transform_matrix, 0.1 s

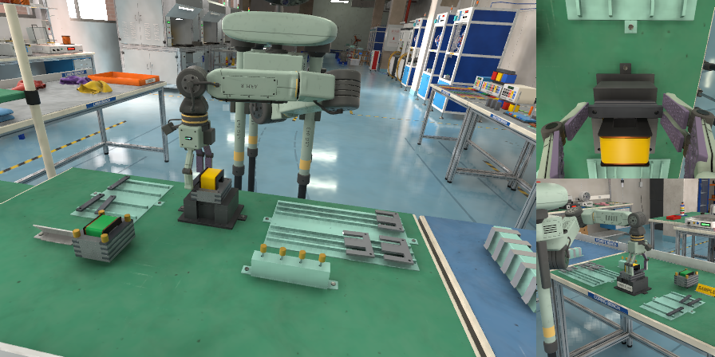R 599 -121 105, 0 0 -100, -100 0 0, 95. Base. Camera 1325 186 466, -90 -14 -42, -18 98 6
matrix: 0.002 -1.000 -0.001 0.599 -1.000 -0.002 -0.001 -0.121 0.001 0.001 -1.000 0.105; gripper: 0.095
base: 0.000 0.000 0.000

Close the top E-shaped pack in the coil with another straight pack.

matrix: 0.003 -1.000 -0.001 0.599 -1.000 -0.003 -0.001 -0.119 0.001 0.001 -1.000 0.104; gripper: 0.086
